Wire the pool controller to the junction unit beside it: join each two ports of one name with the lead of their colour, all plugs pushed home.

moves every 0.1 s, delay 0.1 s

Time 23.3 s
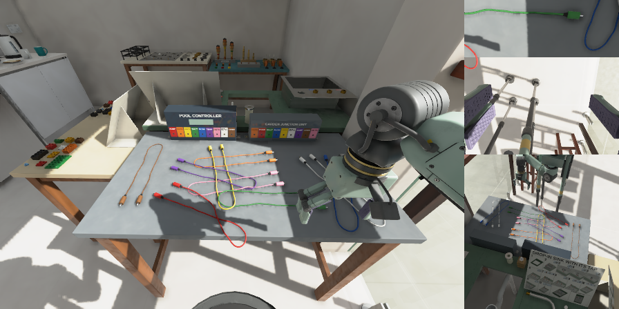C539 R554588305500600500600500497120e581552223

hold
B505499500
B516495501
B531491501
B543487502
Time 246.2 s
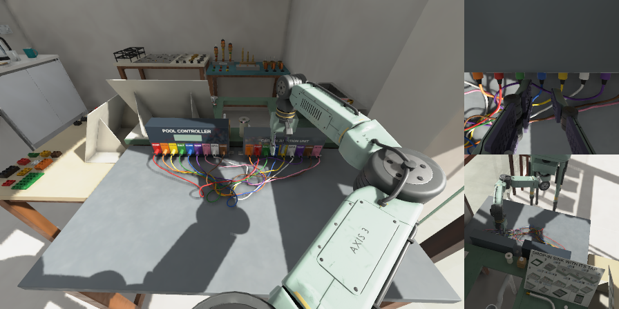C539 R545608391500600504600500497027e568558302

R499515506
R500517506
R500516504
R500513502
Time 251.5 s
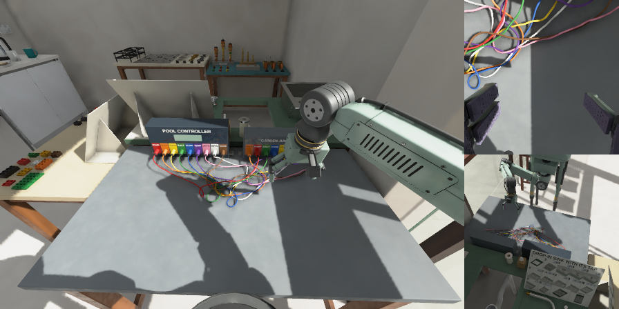C539 R543595342500598520600500497110e585553252

hold
hold
hold
hold
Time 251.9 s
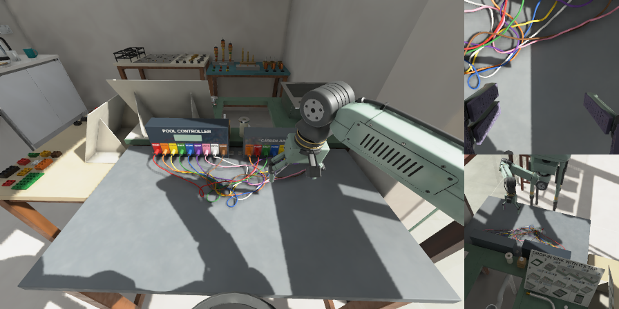C539 R543595342500598520600500497110e585553252

done
